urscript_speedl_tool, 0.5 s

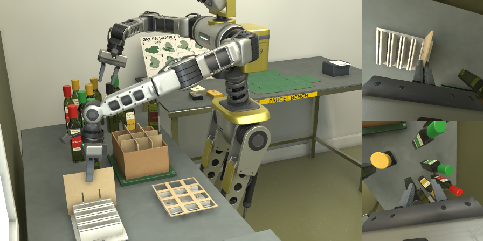R -327 499 1824, -32 94 -12, -88 -34 -32, 42. L -300 640 1227, -15 98 -9, -34 3 94, 2. Base. Camera 1522, -1 35 94, 100 3 0

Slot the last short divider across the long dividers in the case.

speedl(in_tool([0.000, 0.000, 0.000, 0.00, 0.00, 0.00]), a=5) # right
rq_move(157) # right
speedl(in_tool([-0.001, 0.023, -0.112, 0.00, 0.00, 0.00]), a=5) # left
rq_move(255) # left
set_base([0.000, 0.000, 0.000])
